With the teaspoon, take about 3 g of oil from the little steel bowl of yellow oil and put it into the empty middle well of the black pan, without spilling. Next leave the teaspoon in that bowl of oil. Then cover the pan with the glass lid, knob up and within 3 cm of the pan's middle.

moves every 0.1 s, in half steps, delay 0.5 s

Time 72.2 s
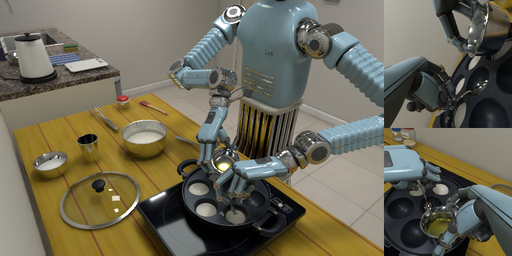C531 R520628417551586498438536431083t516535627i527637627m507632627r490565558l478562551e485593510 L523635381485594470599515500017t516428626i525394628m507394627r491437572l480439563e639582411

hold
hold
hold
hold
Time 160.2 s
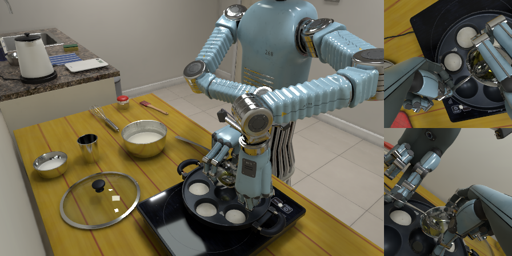C531 R518625400490598483425481437083t516535627i527637627m507632627r490565558l478562551e501588489 L539621383558551563519416551000t520403619i527391627m507389628r490437564l479438556e592549390

hold
hold
L501500501
L503502500503500503500
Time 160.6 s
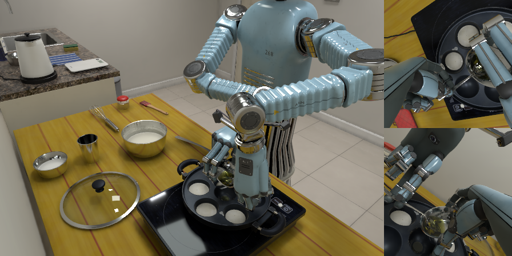C531 R518625400490598483425481437083t516535627i527637627m507632627r490565558l478562551e501588489 L539621383558551563519416551000t520403619i527391627m507389628r490437564l479438556e591549391

L503506500505502509500
L503508500505502514500
L504510499505500517500
L503510497506500519500
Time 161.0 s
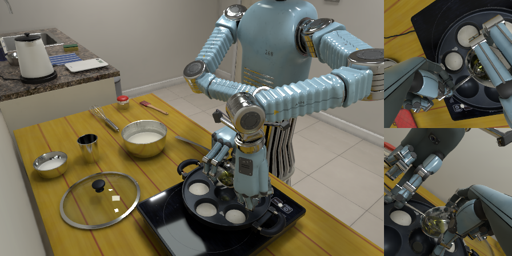C531 R518625400490598483425481436083t516535627i527637627m507632627r490565558l478562551e501588489 L539621383558551563519416551000t520403619i527391627m507389628r490437564l479438556e591549391

L503512500508500517500
L503508500506500516500
L503502500508500514500
R497498503 L503496500507500510500
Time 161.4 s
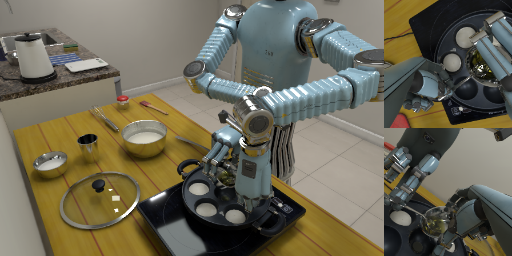C531 R518624400490598483425481436083t516535627i527637627m507632627r490565558l478562551e501588489 L539624383553555565529416547000t520403619i527391627m507389628r490437564l479438556e596550390

L501490499505500509500
R497500503 L500490500
L500492500503500503500
hold
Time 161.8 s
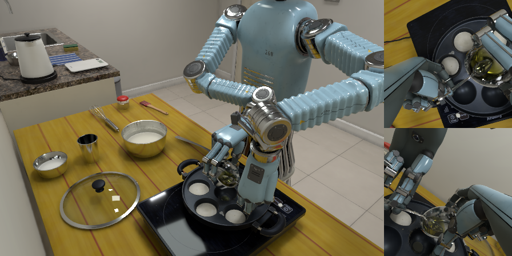C531 R518624400490598483425481436083t516535627i527637627m507632627r490565558l478562551e501588489 L540625383547556568538418542000t520403619i527391627m507389628r490437564l479438556e602550391

hold
R500498503
hold
hold
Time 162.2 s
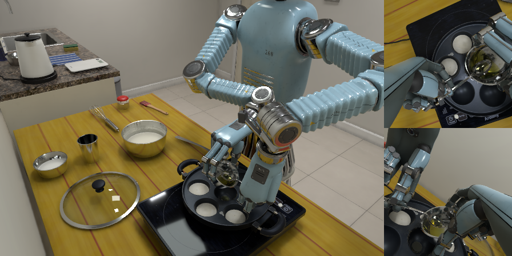C531 R517625400490598483425481436083t516535627i527637627m507632627r490565558l478562551e500588490 L539623383545556569541418540000t520403619i527391627m507389628r490437564l479438556e604550391

hold
hold
hold
hold
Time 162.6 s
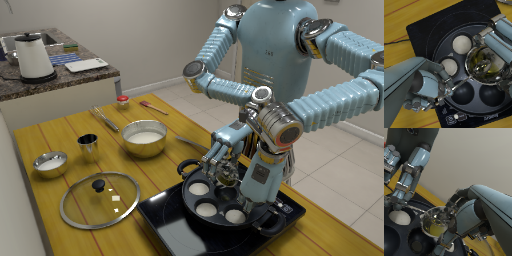C531 R517624400490598483425481436083t516535627i527637627m507632627r490565558l478562551e500588490 L540623383545556570541418540000t520403619i527391627m507389628r490437564l479438556e604550391

hold
hold
hold
hold
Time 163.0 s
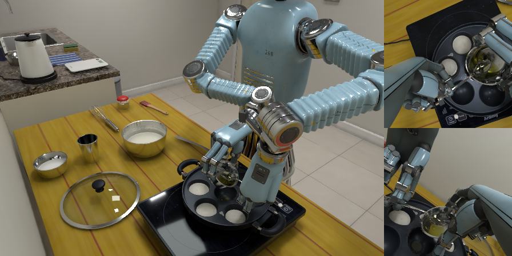C531 R517624400490598483425481436083t516535627i527637627m507632627r490565558l478562551e500589490 L539623383545556570541418540000t520403619i527391627m507389628r490437564l479438556e604550391

hold
hold
hold
hold
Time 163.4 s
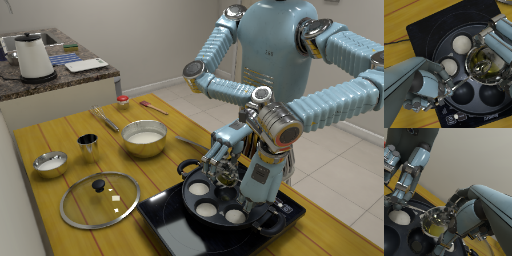C531 R517624400490598483425481436083t516535627i527637627m507632627r490565558l478562551e500589490 L539623383545556570541418540000t520403619i527391627m507389628r490437564l479438556e604550391

hold
hold
hold
hold
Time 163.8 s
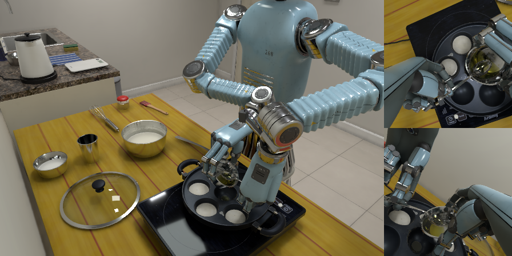C531 R517624400490598483425481436083t516535627i527637627m507632627r490565558l478562551e500588490 L539623383545556570541418540000t520403619i527391627m507389628r490437564l479438556e604550391

hold
hold
hold
hold
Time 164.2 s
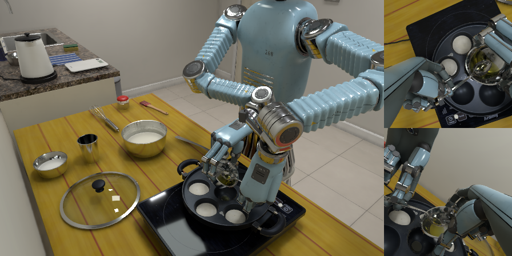C531 R517624400490598483425481436083t516535627i527637627m507632627r490565558l478562551e500588490 L539623383545556570541418540000t520403619i527391627m507389628r490437564l479438556e604550391

hold
hold
hold
hold
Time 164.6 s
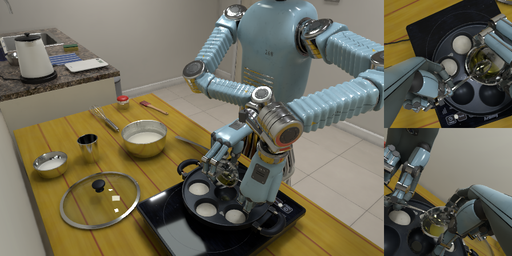C531 R517624400490598483425481436083t516535627i527637627m507632627r490565558l478562551e500588490 L539623383545556570541418540000t520403619i527391627m507389628r490437564l479438556e604550391

hold
R496498504
R491498508
R482500513
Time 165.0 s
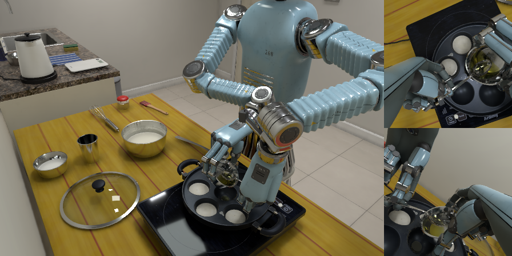C531 R517624400490598483425481436083t516535627i527637627m507632627r490565558l478562551e500588490 L539623383545556570541418540000t520403619i527391627m507389628r490437564l479438556e604550391

R477500519 L501498501
R471498521
R472498523e472496520
R472498523e472494520 L500500500499498501500
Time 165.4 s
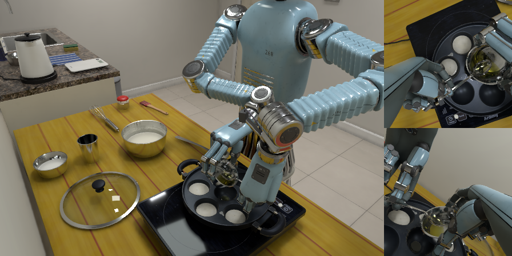C531 R516624401490598483425481437083t516535627i527637627m507632627r490565558l478562551e499589490 L540623383545556570541418540000t520403619i527391627m507389628r490437564l479438556e604550391

R472498526e475498523 L500500500497498500500
R476496527e476500524 L500502503497500497500
R482496530e478500523 L498506504497500497500
R483496532 L497508503493500495500
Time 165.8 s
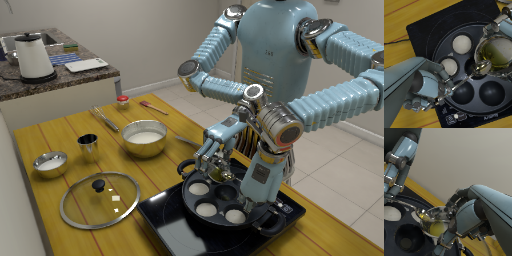C531 R510624406490598483425481436083t516535627i527637627m507632627r490565558l478562551e494589495 L540623383545556570541418540000t520403619i527391627m507389628r490437564l479438556e604550391

R486496532 L499508501489502494500
R489496529 L498506504486502494500
R490496525 L498506504483502494500
R492496521 L498504504479502495500
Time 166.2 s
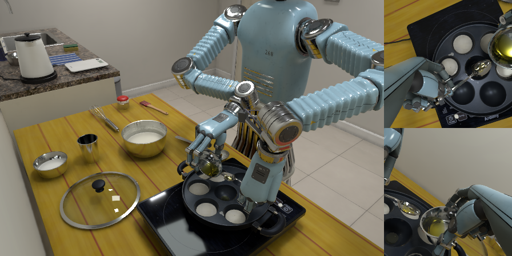C531 R505624411490598483425481436083t516535627i527637627m507632627r490565558l478562551e488589501 L540624383545557569540418541000t520403619i527391627m507389628r490437564l479438556e604550391

R492496521 L498504507476502495500
R495496518 L498502507475504493500
R494498514 L497500506475504493500
R495498510 L498500507476506495500e489490500
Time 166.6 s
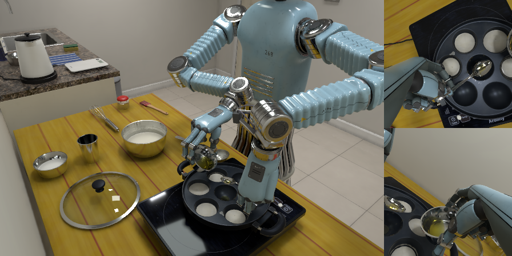C531 R502623418490598483425481436083t516535627i527637627m507632627r490565558l478562551e484589506 L539626383549563561536422551000t520403619i527391627m507389628r490437564l479438556e603549391

L497498508476508495500
L497496508473508495500
L497498508473508495500
L495498507473506495500
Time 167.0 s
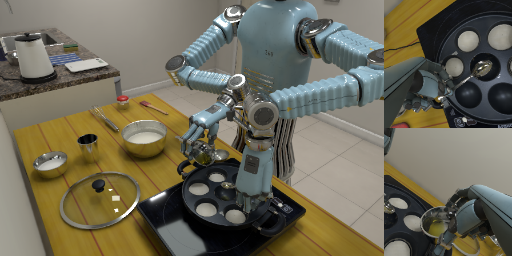C531 R501623421490598483425481436083t516535627i527637627m507632627r490565558l478562551e482589509 L539627383553570548534430563000t520403619i527391627m507389628r490437564l479438556e602549391

L497498508476506495500
L498496507482506495500
L497496506486504497500
hold
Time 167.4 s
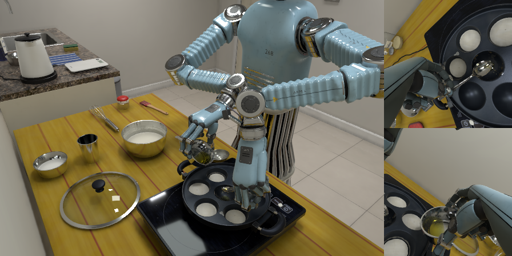C531 R501623422490598483425481436083t516535627i527637627m507632627r490565558l478562551e482589510 L539627384558576530536443574000t520403619i527391627m507389628r490437564l479438556e598548391

L501500501497502500500
hold
hold
R500500500 L500498500503498500500
